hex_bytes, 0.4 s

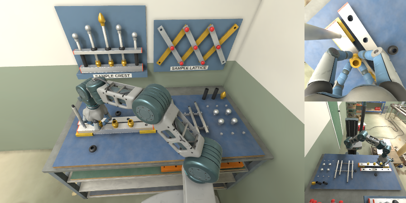R -288 591 461, -14 98 11, 97 11 22, 28, tips 0 -23 157, 24 0 157, 0 25 157, -23 0 157. Base. Head -4 43. Camera 683, 0 68 73, 100 0 0

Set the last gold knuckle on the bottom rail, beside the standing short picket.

7F8803838800800800EA9800800800800800800800800800800800800800800800800800
